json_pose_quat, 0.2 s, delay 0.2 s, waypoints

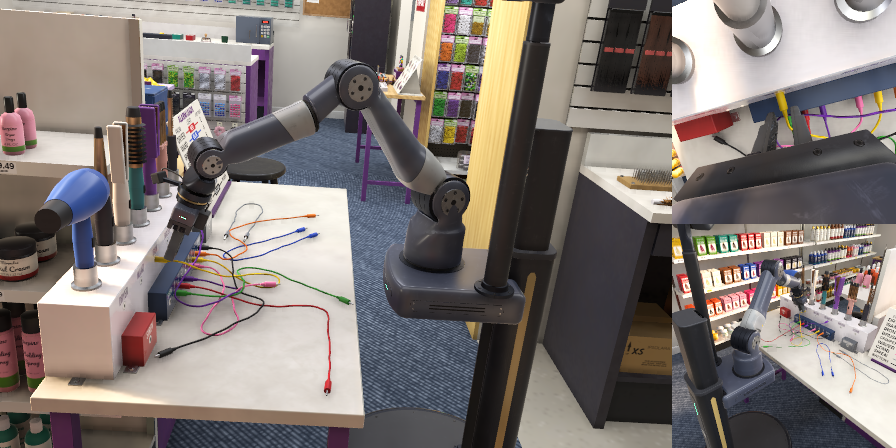R 656 213 128, 34 0 -94, 1 -100 0, 22. Base. Camera 350 1421 661, -3 -94 -35, -100 0 7
{"arm": {"position": [0.656, 0.213, 0.128], "rotation": [0.001, 0.985, 0.007, 0.174], "gripper": 0.022}, "base": [0.000, 0.000, 0.000]}

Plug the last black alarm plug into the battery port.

{"arm": {"position": [0.617, 0.284, 0.138], "rotation": [-0.029, 0.968, 0.181, 0.172]}, "base": [0.000, 0.000, -0.001]}
